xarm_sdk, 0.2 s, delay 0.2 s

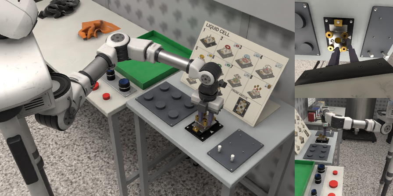R 762 -83 71, 0 1 -100, 51 -86 -1, 27. Base. Camera 188 -878 1006, 30 70 -64, 91 -42 -4
arm.set_servo_cartesian([762.2, -82.6, 71.0, -179.6, -0.1, 30.8])
arm.set_gripper_position(209)
base.move(0.0, 0.0, 0.0)

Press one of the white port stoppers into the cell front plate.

arm.set_servo_cartesian([762.3, -82.9, 68.2, -179.6, -0.1, 30.7])
arm.set_gripper_position(69)
base.move(0.1, 0.0, 0.0)
